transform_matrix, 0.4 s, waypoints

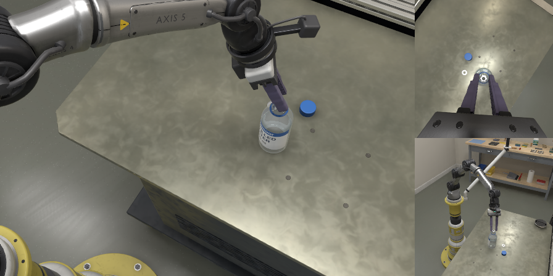R 578 129 168, 34 -10 -94, -27 -96 0, 22. Camera 384 -228 795, 7 45 -89, 96 -26 -5
matrix: 0.901 -0.273 0.338 0.578 -0.255 -0.962 -0.098 0.129 0.351 0.002 -0.936 0.168; gripper: 0.022

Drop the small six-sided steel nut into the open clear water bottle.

matrix: 0.901 -0.273 0.338 0.578 -0.255 -0.962 -0.098 0.129 0.352 0.002 -0.936 0.173; gripper: 0.051
